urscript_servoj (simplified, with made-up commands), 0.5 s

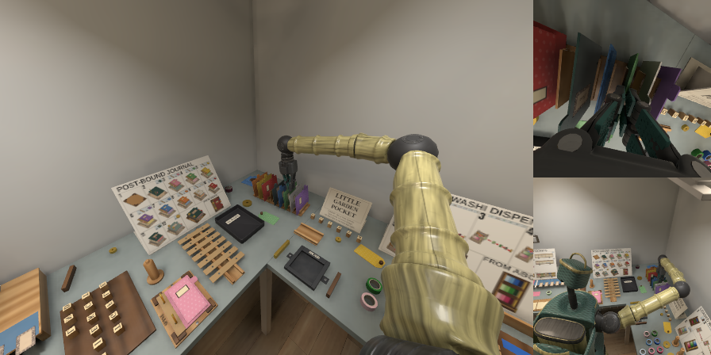R joints 119 58 51 83 -74 -88 -97, 767 -544 116, -16 -8 -98, -89 -42 18, 4. Torso joints 560. Base. Head -29 30. Camera 129 -45 633, 76 -42 -50, -49 -87 0
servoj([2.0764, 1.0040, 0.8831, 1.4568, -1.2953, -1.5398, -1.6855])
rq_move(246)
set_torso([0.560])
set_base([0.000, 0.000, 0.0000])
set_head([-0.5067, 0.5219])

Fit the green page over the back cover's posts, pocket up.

servoj([2.1333, 0.9718, 0.9042, 1.4116, -1.2616, -1.6193, -1.7037])
rq_move(255)
set_base([0.000, 0.000, 0.0001])
